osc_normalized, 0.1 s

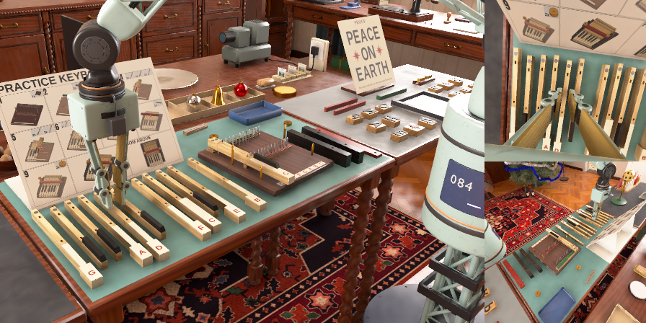R 822 -491 53, 0 0 -100, -100 1 0, 19. Base. Camera 1239 386 624, -60 -66 -45, -75 66 3

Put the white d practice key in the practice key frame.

[-0.004, 0.000, -0.029, 0.000, 0.000, 0.000, 0.79, 0.000, 0.000, 0.000]
